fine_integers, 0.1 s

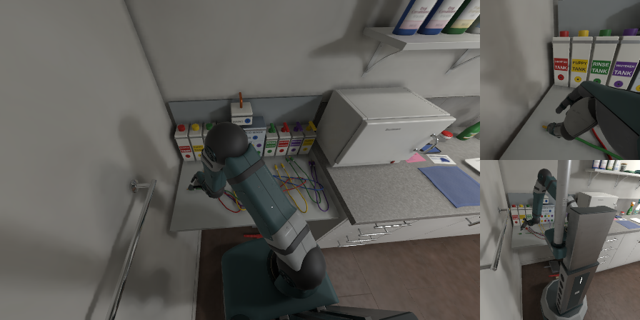R 513 335 926, 12 66 -75, 99 -13 4, 13, tips 15 27 125, 15 67 126, 6 43 74. Base. Head -10 49. Camera 16 160 1661, 64 -11 -76, -17 -99 0
51349,33514,92622,-19327,-17117,-7712,1311,1493,2685,12466,1527,6677,12595,624,4315,7385,0,0,0,-1690,8608

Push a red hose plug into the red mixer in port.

52587,32978,93725,-19341,-18307,-7493,1305,1514,2646,12468,1524,6676,12596,610,4331,7358,6,0,-1,-1712,8611
